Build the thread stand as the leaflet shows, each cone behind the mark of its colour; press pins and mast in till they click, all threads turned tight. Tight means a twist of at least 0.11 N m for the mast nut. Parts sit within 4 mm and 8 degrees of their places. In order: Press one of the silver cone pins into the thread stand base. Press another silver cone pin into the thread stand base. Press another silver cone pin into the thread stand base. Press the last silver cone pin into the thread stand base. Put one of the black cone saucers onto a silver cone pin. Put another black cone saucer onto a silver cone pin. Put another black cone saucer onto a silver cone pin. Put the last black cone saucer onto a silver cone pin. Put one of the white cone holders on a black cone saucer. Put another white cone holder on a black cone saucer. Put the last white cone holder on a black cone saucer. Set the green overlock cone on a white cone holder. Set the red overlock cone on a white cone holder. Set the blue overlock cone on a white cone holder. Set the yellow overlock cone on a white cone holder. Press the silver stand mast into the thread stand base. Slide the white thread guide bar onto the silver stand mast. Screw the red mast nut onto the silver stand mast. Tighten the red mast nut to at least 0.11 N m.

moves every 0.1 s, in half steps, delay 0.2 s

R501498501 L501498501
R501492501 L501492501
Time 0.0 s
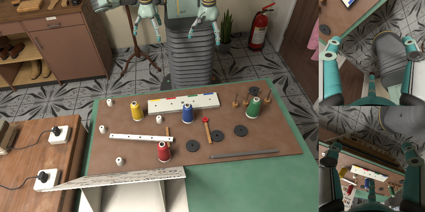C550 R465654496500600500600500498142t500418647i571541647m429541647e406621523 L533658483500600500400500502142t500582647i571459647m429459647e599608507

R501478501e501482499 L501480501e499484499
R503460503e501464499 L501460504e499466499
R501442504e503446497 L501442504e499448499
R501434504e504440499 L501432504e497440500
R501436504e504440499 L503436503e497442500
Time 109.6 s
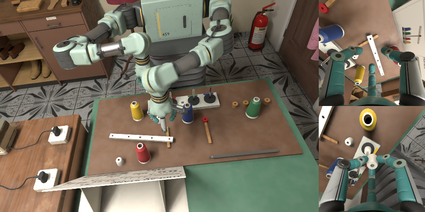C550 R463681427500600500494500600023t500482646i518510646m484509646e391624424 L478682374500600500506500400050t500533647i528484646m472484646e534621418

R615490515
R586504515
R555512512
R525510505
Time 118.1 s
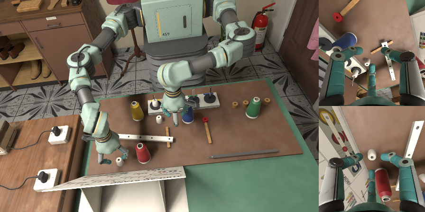C550 R426701352500600500566500575050t500467647i528516646m471517647e401635418 L487690387500600500500500400050t500533647i529484646m472484646e551626417

L426544570
L444532551
L471516530
L492504511
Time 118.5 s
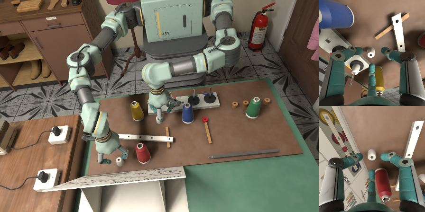C550 R426701352500600500566500575050t500467647i528516646m471517647e401634418 L472699401501600500494500400050t500533647i529484646m472484646e540633417

hold
hold
hold
hold
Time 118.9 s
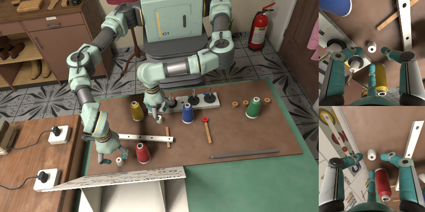C550 R426701352500600500566500575050t500467647i528516646m471517647e401634418 L468701404500600500494500400050t500533647i529484646m472484646e537635417

hold
L504524501t500495500i496502500m504502500
L504548501
L506566503500500503500t500498500i499500500m501500500
L503558503t500496499i495503499m505503499
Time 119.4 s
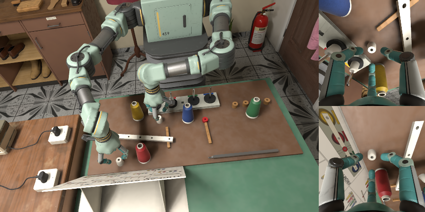C550 R426701352500600500566500575050t500467647i528516646m471517647e401634418 L468703404500600500493500400046t500531647i527485646m473485646e537635417

L503538503t500496500i498501500m503501500
L501520501t500495500i496502500m504502500
Lt500495500i497502500m503502500
Lt500495500i497502500m503502500
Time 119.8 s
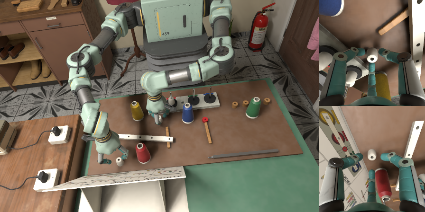C550 R426701352500600500566500575050t500467647i528516646m471517647e401634418 L469713404499600500494500400037t500526647i523486646m477487646e537642418

Lt500495500i497502500m503502500
Lt500495500i497502500m503502500
Lt500495500i497502500m503502500
Lt500497500i497502500m504502500
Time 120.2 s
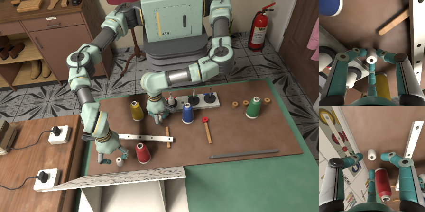C550 R426701352500600500566500575050t500467647i528516646m471517647e401634418 L468713404499600500493500400028t500520647i520489646m480489646e537643418

Lt500498499i498501499m502501499
L503494503t500495497i494503497m506504497
L507474504t500492496i490506495m510506495
L514452508500498500500t500491496i490506495m510506495
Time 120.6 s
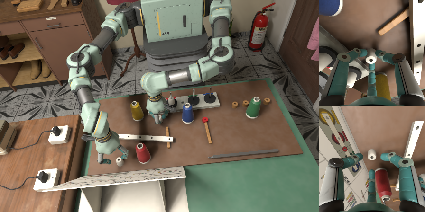C550 R426701352500600500566500575050t500467647i528516646m471517647e401634418 L468713404499600500493500400025t500518647i519489646m482489647e537643418

L537426520500496500500
L562414533500494500500
L587410543500494500500
L599418550501494499500t500493497
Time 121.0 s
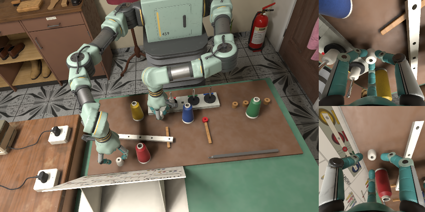C550 R426701352500600500566500575050t500467647i528516646m471517647e401634418 L472705405499600500495500400023t500517646i518490646m482489646e540639417

L608426553501494499500
L611434556501492499500
L612438557501492499500
L614444559501492499500
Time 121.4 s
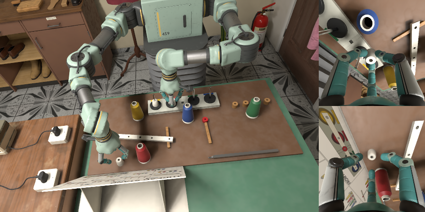C550 R426701352500600500566500575050t500467647i528516646m471517647e401634418 L488692413499600499498499400023t500517646i518490646m483489646e556630417

L616448559501492499500
L618456560
L616466559500494500500
L609478554500496500500
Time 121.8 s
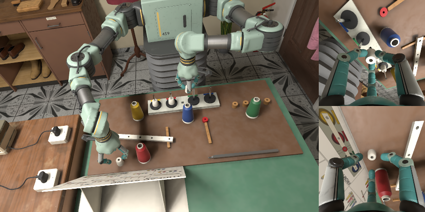C550 R426701352500600500566500575050t500467647i528516646m471517647e401634418 L507682423499600499503499400023t500517646i518490646m483489646e575623422

L584494543501496499500
L554508528
L526512514
hold
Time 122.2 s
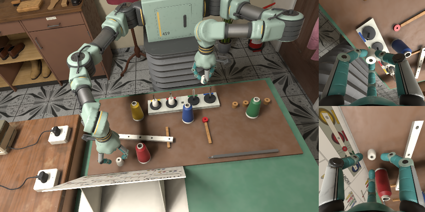C550 R426701352500600500566500575050t500467647i528516646m471517647e401634418 L525679431499600499506499400023t500517646i518490646m483489646e594621430

hold
L500498503i490504496
hold
hold
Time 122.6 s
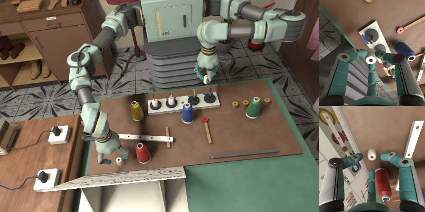C550 R426701352500600500566500575050t500467647i528516646m471517647e401634418 L527681432500600500506500400023t500517646i518490646m483489646e597622432

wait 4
L510500496
L521504490
L528506486
L525506489
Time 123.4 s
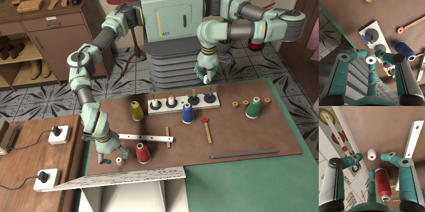C550 R426701352500600500566500575050t500467647i528516646m471517647e401634418 L527681432500600500506500400023t500517646i518489646m482490646e597622432

L517512494
L507518499
L501524501
L500526503
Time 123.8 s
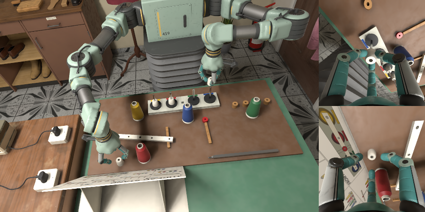C550 R426701352500600500566500575050t500467647i528516646m471517647e401634418 L531682429500600500506500400023t500517646i518489646m482490646e601623435

L500526503
L500522503
L501514501499500501500
hold
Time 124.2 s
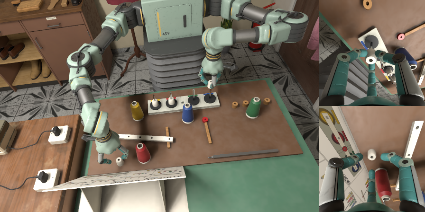C550 R426701352500600500566500575050t500467647i528516646m471517647e401634418 L531687429500600500506500400023t500517646i518489646m482490646e601626434

hold
L500498503
hold
hold
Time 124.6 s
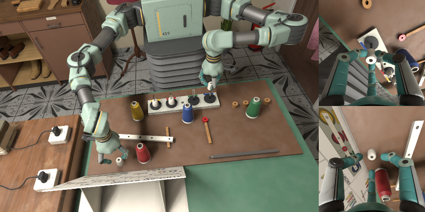C550 R426701352500600500566500575050t500467647i528516646m471517647e401634418 L531689429499600500506500400023t500517646i518489646m482490646e602628435

hold
hold
hold
L499498501
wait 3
R503522503t500504500i497498500m503498500 L500518503
R506548503499500499500t500505500i496498500m504498500 L501538501
R506564503t500501500i499500500m501500500 L501556501
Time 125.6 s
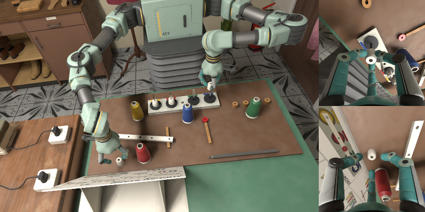C550 R426701352500600500566500575050t500467647i528516646m471517647e401634418 L531689429499600500506500400023t500517646i518489646m482490646e601628434

R506558503t500504499i495497499m505497499 L500558500
R503538503t500503500i498499500m503498500 L500554500
R501518504t500504500i496498500m504498500 L500548503
Rt500504501i497498501m503498501 L500540503
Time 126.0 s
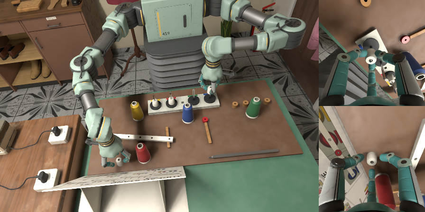C550 R427710351500600500566500575043t500471646i525515646m474515646e402640417 L531697429500600500506500400023t500517646i518489646m482490646e601633434

R500498503t500504500i497498500m504498500 L500534503t500495498i492504497m508505497
Rt500505500i496498500m504497500 Lt500498499i497501499m503502499
Rt500505500i496497500m505497500 L501506501t500501500i501500500m499500500
Rt500505500i496498500 L501480501t500502500i502499500m498499500
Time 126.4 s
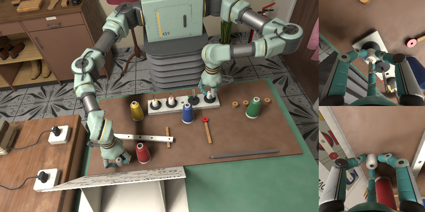C550 R427713352500600500566500575032t500477647i521512647m479512647e402641418 L531705429499600500506500400023t500517646i518489646m482490646e601638434

Rt500505500i496498500m505497500 L501458501t500503500i503498500m497498500
Rt500503498i496498498m504498498 L500426503t500504500i503498500m497498500
R501494504t500505497i492495496m508495496 L503404500t500510500i506496500m494496500
R501480504t500509495i488493493m512493493 L518388493t500509500i504498500m495497500
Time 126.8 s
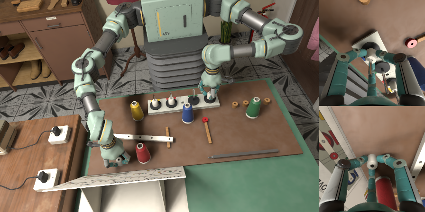C550 R427713351500600500566500575025t500481647i518511647m482510647e403641417 L531704428499600500506500400028t500519646i520488646m480488646e601638434

R501456504i489494494m511494494 L539390483t500505500i502499500m498499500
R503422506500496500500i490494495 L569410470t500509500i507496500m493496500
R509396511500490500500t500508497 L592436458t500514500i512493500m488493500
R524382524500484500500 L610464451
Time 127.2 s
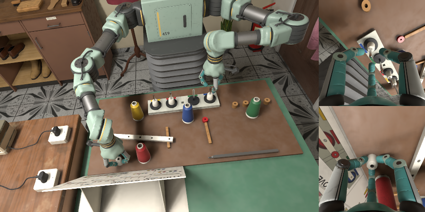C550 R427710351500600500566500575023t500481646i517510646m483510646e402640417 L534687427499600499506499400042t500529647i525486646m475485646e604626436

R543384539500478500500 L617484447i507496500
R564400558500476500500 L618502445
R578416572501474499500 L617512444
R587436583503474500500 L611520447
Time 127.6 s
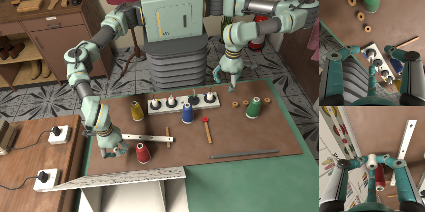C550 R430693354500600499560500580023t500481646i518510646m484510646e399629419 L550679419499600500506500400068t500542647i536479646m464479647e615621448

R593450588503474500500 L603524453
R597462590500474500500e513488496 L582522463
R598470591500474500500 L559516474
R600478593501474499500 L530508487
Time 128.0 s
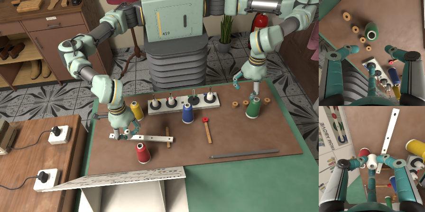C550 R444680367500600500547500588023t500481646i518510646m484510646e397621420 L570682409499600500506500400069t500543647i537479646m463478647e623622457

R600484593501474499500 L508500497
R600490595501474499500
R600494595501474499500
R600496595501474499500
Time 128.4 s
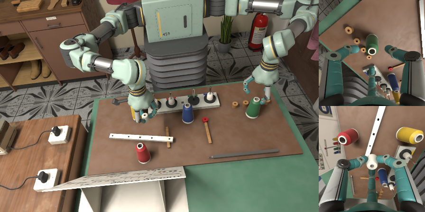C550 R462676382500600499533500594023t500481646i518510646m484510646e401620419 L578684406499600500506500400069t500543647i537479646m463478647e624624459

R600498593501474499500
R600502593500474500500
R600504593500474500500
R600506593500474500500
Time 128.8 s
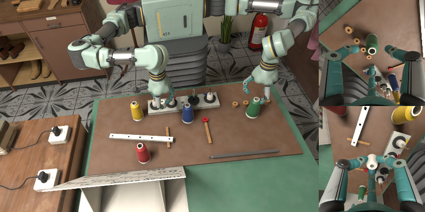C550 R479676398500600500518500598023t500481646i518510646m484510646e410620415 L577684406499600500506500400069t500543647i537479646m463478647e624623459

R600508593501476499500
R598512594501476499500
R597512593501480499500
R584512583501486499500
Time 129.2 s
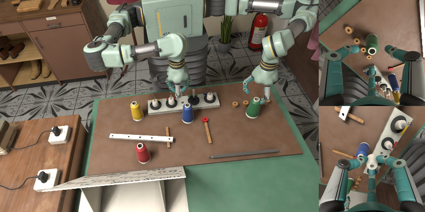C550 R497677413500600500503500600023t500481646i518510646m484510646e426621411 L577684406499600500506500400069t500543647i537479646m463478647e624623459

R570510569
R548508548
R530504532
R514500517500500500500
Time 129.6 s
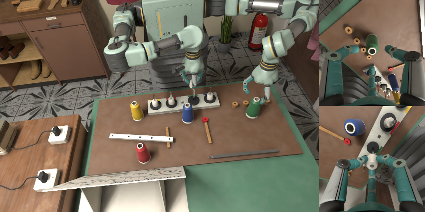C550 R512680427500600500494500600023t500481646i518510646m484510646e444623410 L577684406499600500506500400069t500543647i537479646m463478647e624623459

hold
hold
Rm509494495 L499496501
hold
